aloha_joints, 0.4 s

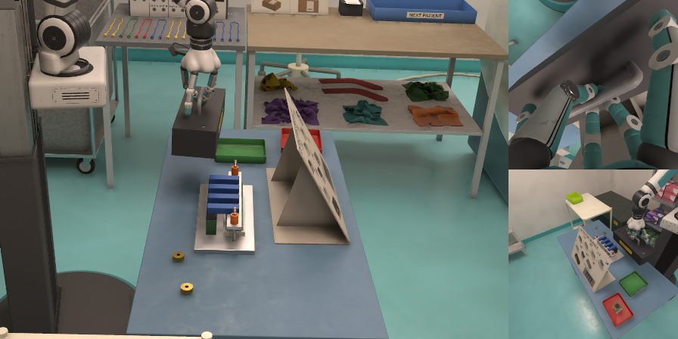R joints 23 5 128 1 47 -14, 423 -148 1076, 0 1 -100, 99 -16 0, 0, tips 0 -3 144, 93 -30 143, 6 4 146, -5 4 149, -92 -30 144. Torso joints 760. Base. Camera 204 -1991 1802, 18 87 -45, 98 -18 4
[0.394, 0.085, 2.237, 0.009, 0.819, -0.238, 0.00, 0.000, -0.003, 0.144, 0.093, -0.030, 0.143, 0.006, 0.004, 0.146, -0.005, 0.004, 0.149, -0.092, -0.030, 0.144, 0.760, 0.000, 0.000, 0.000]

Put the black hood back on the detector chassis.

[0.569, 0.227, 2.051, 0.003, 0.864, -0.413, 0.21, 0.000, 0.024, 0.121, 0.089, -0.029, 0.145, -0.012, -0.017, 0.123, 0.016, -0.022, 0.123, -0.090, -0.029, 0.145, 0.760, 0.000, 0.000, 0.000]
